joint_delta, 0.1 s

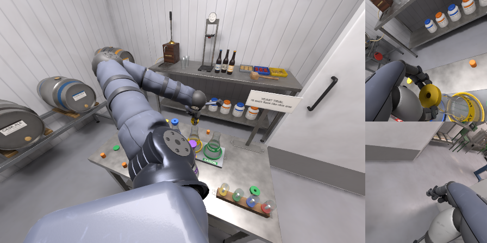R joints 104 33 -76 110 -108 97 -106, 515 -83 443, 0 0 -100, 100 0 0, 96, tips 15 -12 123, 21 106 124, 4 106 125, -13 107 122, -28 104 102. L joints 52 119 -72 131 53 -71 105, 280 570 248, 0 1 -100, -25 -97 -1, 37, tips 15 -21 124, 24 -72 126, 6 -72 125, -10 -42 56, -22 -42 51. Torso joints 753. Head 75 41. Camera 73 81 693, 20 73 -66, 96 -27 0

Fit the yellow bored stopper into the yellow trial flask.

R500501500501500500500500 L496485496510489489523485t500489498i499505499m500505499r500500501l500500500 E499500
